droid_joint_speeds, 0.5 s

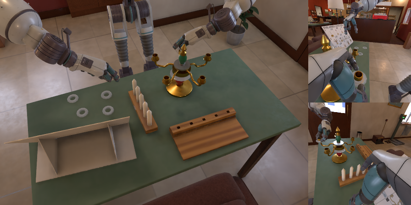R joints 109 70 -122 109 -52 38 146, 536 -268 232, -29 25 -93, 62 79 2, 63, tips 22 1 153, 22 113 154, 9 54 93. L joints 79 69 -102 119 128 -39 -39, 383 152 177, -48 -33 -81, -43 90 -11, 31, tips 24 -23 137, 24 -93 138, 8 -56 78. Torso joints 550. Base. Camera 1267 -291 941, -58 20 -79, 32 95 0

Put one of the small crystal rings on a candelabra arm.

[-0.32, 0.06, -0.02, -0.04, 0.18, -0.56, 0.13, 0.69, 0.003, 0.033, -0.026, 0.001, -0.025, -0.021, 0.000, 0.000, 0.000, 0.14, 0.11, -0.03, 0.09, 0.00, -0.04, 0.08, 0.67, -0.008, 0.012, 0.018, -0.006, -0.012, 0.018, 0.000, 0.002, 0.014, -0.003, 0.000, 0.000, 0.000]
